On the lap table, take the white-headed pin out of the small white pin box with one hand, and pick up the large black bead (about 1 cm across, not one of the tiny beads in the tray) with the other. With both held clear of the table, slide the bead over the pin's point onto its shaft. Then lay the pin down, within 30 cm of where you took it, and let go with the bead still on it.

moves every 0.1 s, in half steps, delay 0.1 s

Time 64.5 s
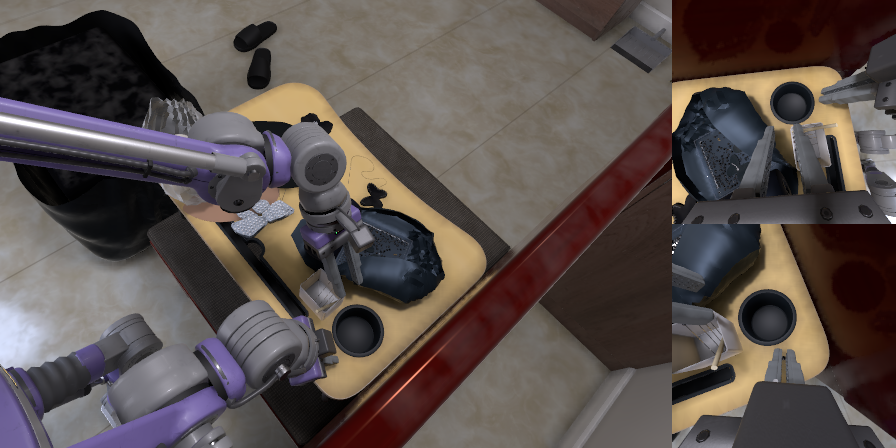C561 R517669280540591511526500404005e441540232 L523656304530588464423500436026e414556303

hold
hold
hold
hold
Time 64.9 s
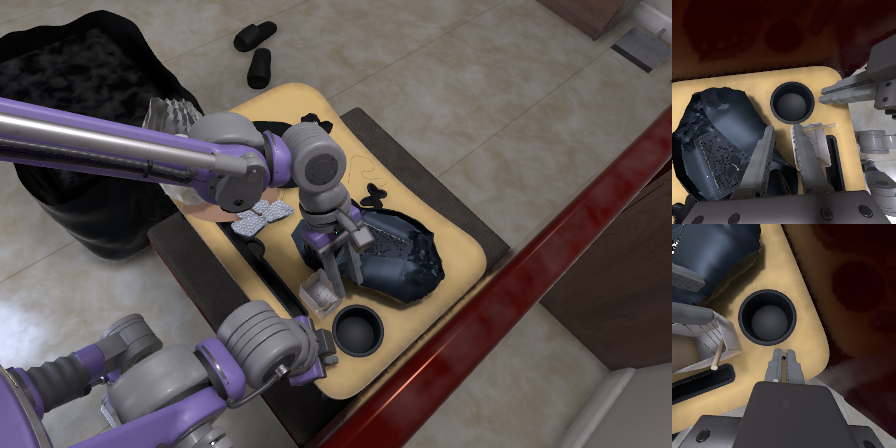C561 R517669280540591511527500404005e441540232 L523656304530588464423500436026e414556303

hold
hold
hold
hold
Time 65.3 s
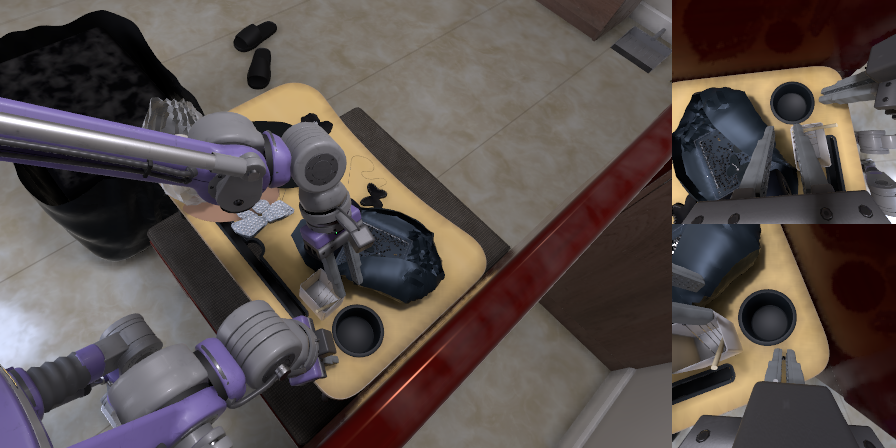C561 R517669280540591511527500404005e441540232 L523656304530588464423500436026e414556303

hold
hold
hold
hold
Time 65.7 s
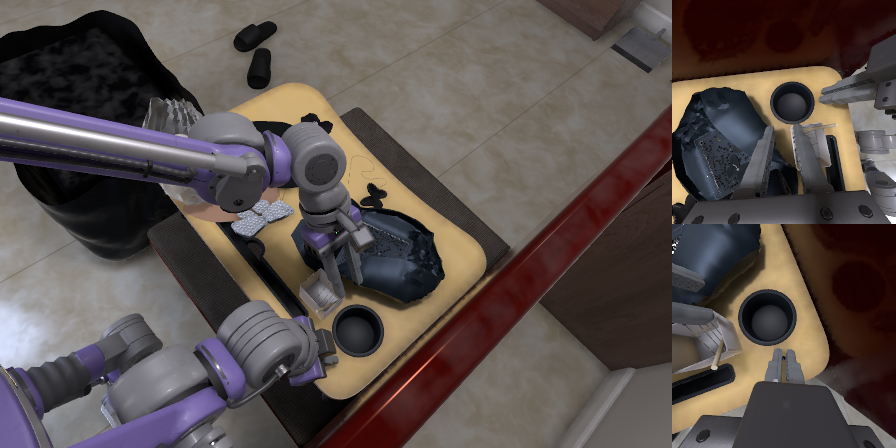C561 R517669280540591511526500404005e441540232 L523656304530588464423500436026e414556303

hold
hold
hold
hold
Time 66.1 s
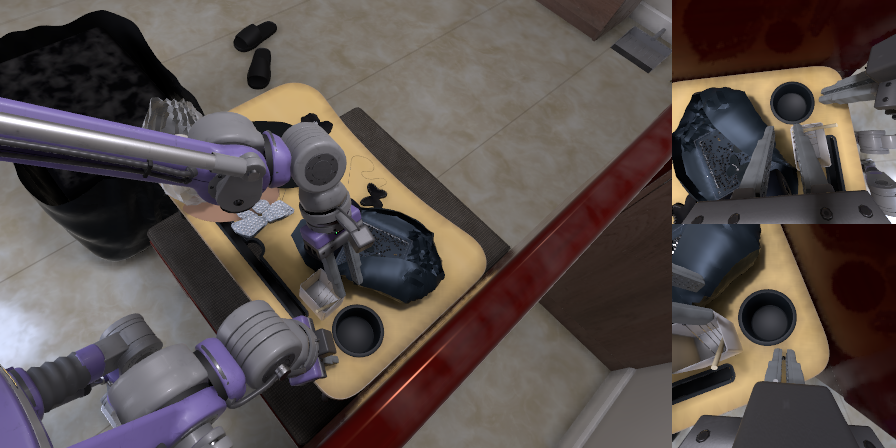C561 R517669280540591511527500404005e441540232 L523656304530588464423500436026e414556303

hold
hold
hold
hold
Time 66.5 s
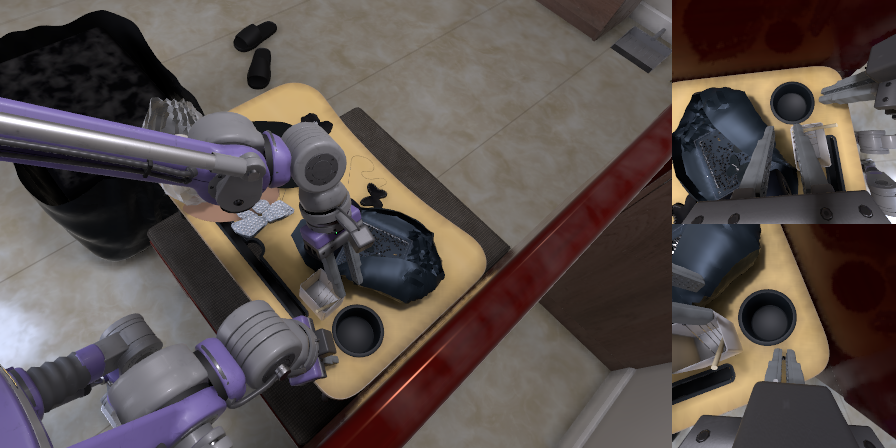C561 R517669280540591511527500404005e441540232 L523656304530588464423500436026e414556303

hold
hold
hold
hold
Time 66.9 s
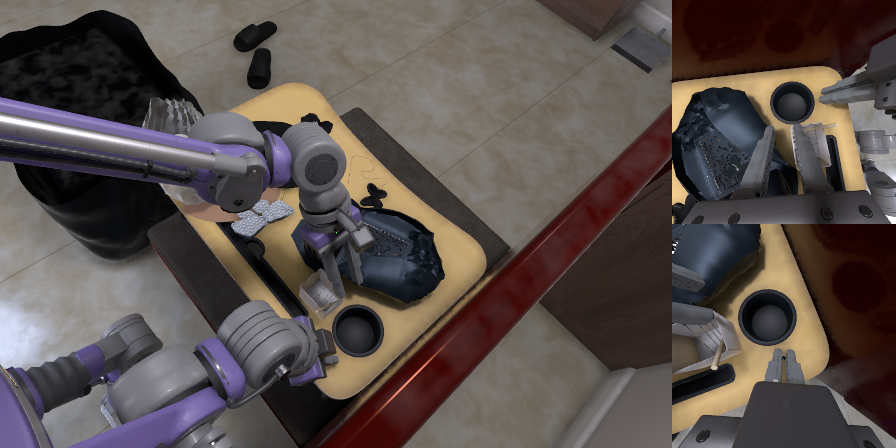C561 R517669280540591511527500404005e441540232 L523656304530588464423500436026e414556303

hold
hold
hold
hold
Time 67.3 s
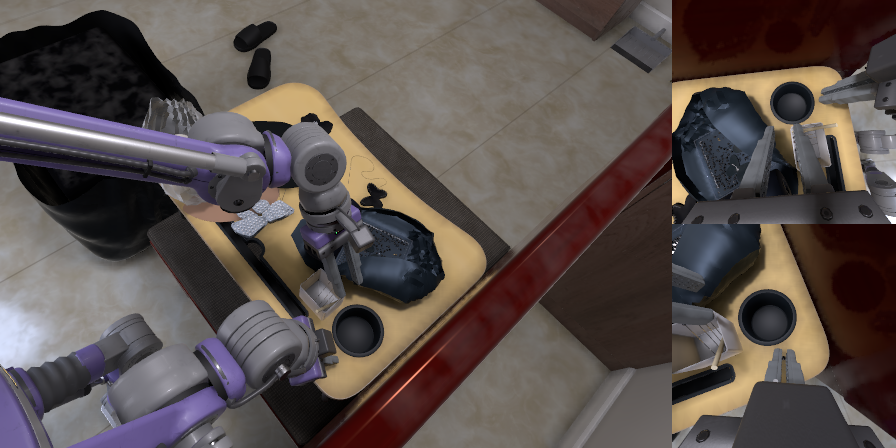C561 R517669280540591511526500404005e441540232 L523656304530588464423500436026e414556303

hold
hold
hold
hold
